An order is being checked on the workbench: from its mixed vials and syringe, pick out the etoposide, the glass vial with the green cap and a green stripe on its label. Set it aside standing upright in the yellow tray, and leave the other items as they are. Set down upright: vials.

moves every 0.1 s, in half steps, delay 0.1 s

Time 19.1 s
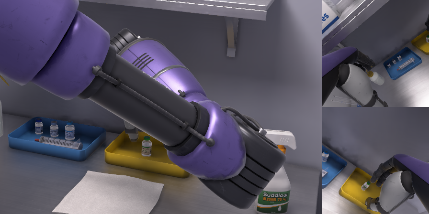C521 R491650590506598518531481593058t526540717i542624719m511624719r483570615l463569604e535598435 L380608590500600500470500405168t526518716i537318718m507317719r478316713l451319680e271605557

R492500474
hold
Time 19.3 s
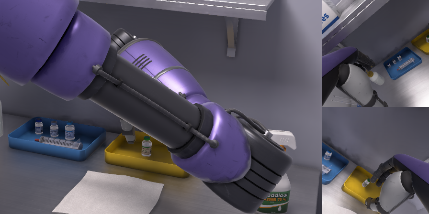C521 R489649585506598518530481593058t526540717i542624719m511624719r483570615l463569604e536598432 L380608590500600500470500405168t526518716i537318718m507317719r478316713l451319680e271605557

R500502497
hold
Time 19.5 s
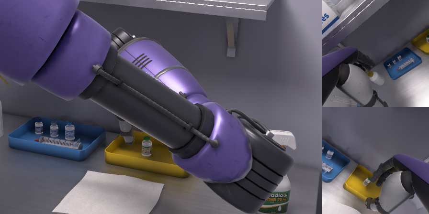C521 R489649584505599516530483594058t526540717i542624719m511624719r483570615l463569604e536597432 L380608590500600500470500405168t526518716i537318718m507317719r478316713l451319680e271605557

hold
hold
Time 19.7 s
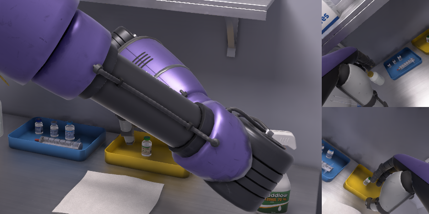C521 R489649584505599515530484594058t526540717i542624719m511624719r483570615l463569604e536597432 L380608590500600500470500405168t526518716i537318718m507317719r478316713l451319680e271605557

hold
R499500496
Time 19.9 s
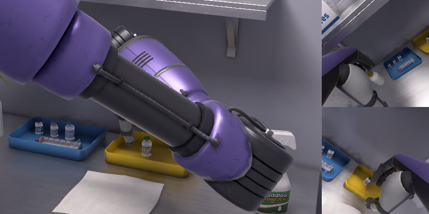C521 R489649584505599515530484594058t526540717i542624719m511624719r483570615l463569604e536597433 L380608590500600500470500405168t526518716i537318718m507317719r478316713l451319680e271605557

hold
hold
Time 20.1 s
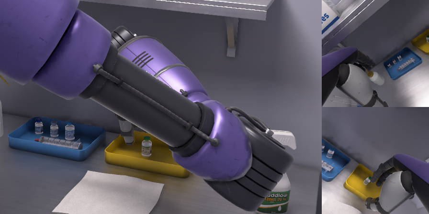C521 R489649584505599515530485594058t526540717i542624719m511624719r483570615l463569604e536597433 L380608590500600500470500405168t526518716i537318718m507317719r478316713l451319680e271605557

hold
hold
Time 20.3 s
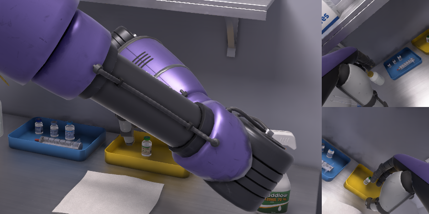C521 R489649584505599515530484594058t526540717i542624719m511624719r483570615l463569604e536597432 L380608590500600500470500405168t526518716i537318718m507317719r478316713l451319680e271605557

hold
hold
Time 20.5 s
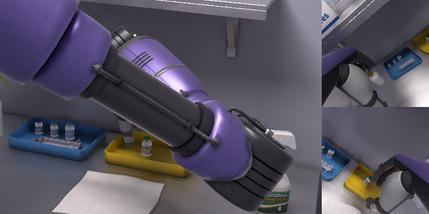C521 R489649584505599515530485594058t526540717i542624719m511624719r483570615l463569604e536597432 L380608590500600500470500405168t526518716i537318718m507317719r478316713l451319680e271605557

hold
hold
